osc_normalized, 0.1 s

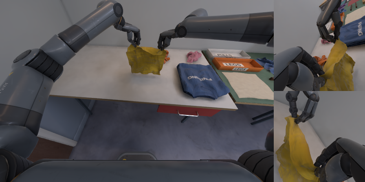R 710 -160 1057, 14 9 -99, 83 53 17, 0, tips 17 46 121, 24 58 125, 6 58 124, -13 52 121. L 723 12 1075, 7 -14 -99, -53 83 -16, 0, tips 18 -44 120, 25 -59 125, 6 -57 124, -13 -52 121. Base. Head 0 52. Camera 128 0 1357, 62 0 -78, 0 -100 0

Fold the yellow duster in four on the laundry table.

[-0.049, 0.005, -0.064, -0.008, 0.021, -0.004, 1.00, 0.000, 0.000, 0.000, 0.000, 0.000, 0.000, 0.000, 0.000, 0.000, 0.000, 0.000, 0.000, -0.054, 0.010, -0.061, 0.008, 0.016, 0.004, 1.00, 0.000, 0.000, 0.000, 0.000, 0.000, 0.000, 0.000, 0.000, 0.000, 0.000, 0.000, 0.000, 0.000, 0.000, 0.000, 0.000, 0.000]
